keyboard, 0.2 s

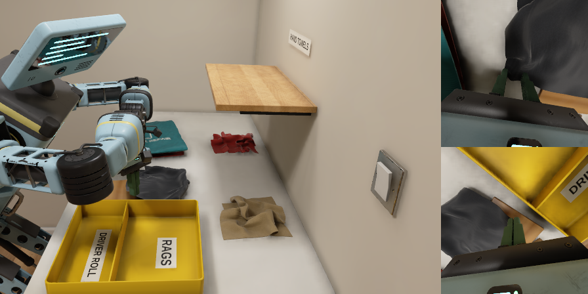R -220 598 1023, 7 100 -5, -56 0 -83, 1. L -268 647 1252, 0 100 1, 11 1 -99, 29. Base. Camera 661, 2 40 92, 100 -5 0

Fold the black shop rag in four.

R> x1 L> x7
